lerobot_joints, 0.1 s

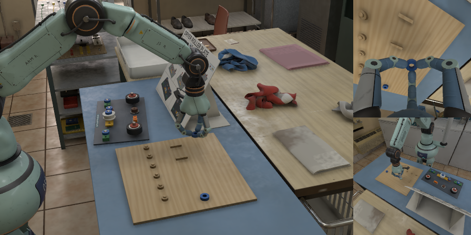R joints 0 46 77 0 53 5, 604 -2 952, 0 1 -100, 99 -10 0, 20, tips 0 -19 133, 16 9 133, -15 8 133. Torso joints 321. Base. Camera 260 -1212 1685, 20 86 -47, 97 -25 -4
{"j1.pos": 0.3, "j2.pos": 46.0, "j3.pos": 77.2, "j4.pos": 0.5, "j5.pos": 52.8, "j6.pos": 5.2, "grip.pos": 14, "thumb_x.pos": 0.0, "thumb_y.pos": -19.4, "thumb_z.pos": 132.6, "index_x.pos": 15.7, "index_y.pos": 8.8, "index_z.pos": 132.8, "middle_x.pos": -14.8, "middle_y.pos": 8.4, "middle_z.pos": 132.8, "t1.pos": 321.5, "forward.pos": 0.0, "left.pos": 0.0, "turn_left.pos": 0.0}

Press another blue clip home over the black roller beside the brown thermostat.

{"j1.pos": -4.5, "j2.pos": 44.3, "j3.pos": 80.4, "j4.pos": 0.4, "j5.pos": 51.4, "j6.pos": 10.0, "grip.pos": 4, "thumb_x.pos": 0.0, "thumb_y.pos": -11.4, "thumb_z.pos": 127.6, "index_x.pos": 4.7, "index_y.pos": 2.8, "index_z.pos": 124.8, "middle_x.pos": -3.8, "middle_y.pos": 1.4, "middle_z.pos": 124.8, "t1.pos": 321.5, "forward.pos": -0.1, "left.pos": 0.0, "turn_left.pos": 0.0}
